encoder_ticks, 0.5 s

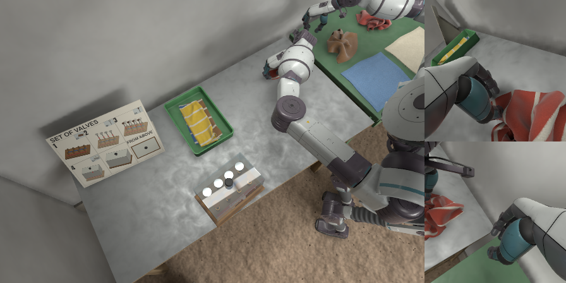R joints 120 101 -77 112 85 -61 13, 590 -620 142, 0 -1 -100, 100 -1 0, 27, tips 21 35 153, 30 82 155, 6 82 155. L joints 126 -18 -97 69 63 -105 124, 697 -358 27, 0 -1 -100, -79 -62 1, 30, tips 22 -33 153, 30 -83 155, 6 -83 154. Torso joints 291. Base. Camera 519 630 1268, 23 -36 -91, -91 -42 -6
3413,3201,1174,3324,3020,1358,2201,27,21,35,153,30,82,155,6,82,155,3487,1838,942,2838,2767,859,3456,30,22,-33,153,30,-83,155,6,-83,154,291,0,0,2048

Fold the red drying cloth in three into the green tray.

3413,3201,1174,3324,3020,1358,2201,27,21,34,153,30,82,155,6,81,154,3481,1837,939,2837,2763,862,3457,29,21,-33,153,30,-83,155,6,-83,154,291,0,0,2048
